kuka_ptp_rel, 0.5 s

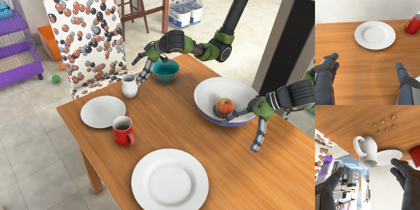R joints -3 14 110 -53 -98 -72, 633 -315 132, 62 -22 -75, 33 94 -1, 107, tips 0 -63 146, 12 61 147, -12 61 147. L joints 12 0 130 48 -95 72, 561 214 152, 74 -1 -67, -10 -99 -9, 126, tips 0 75 145, 12 -74 147, -12 -74 147. Torso joints 501. Camera 1133 496 840, -43 -57 -70, -80 60 1

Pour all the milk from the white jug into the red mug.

R: PTP_REL {A1 1.35, A2 0.21, A3 -10.03, A4 1.16, A5 7.71, A6 7.25}
R: GRIP(89.8)
R: SET_thumb({thumb_x 0.0, thumb_y 6.6, thumb_z -0.1})
R: SET_index({index_x 0.0, index_y -7.4, index_z -0.1})
R: SET_middle({middle_x 0.0, middle_y -7.4, middle_z -0.1})
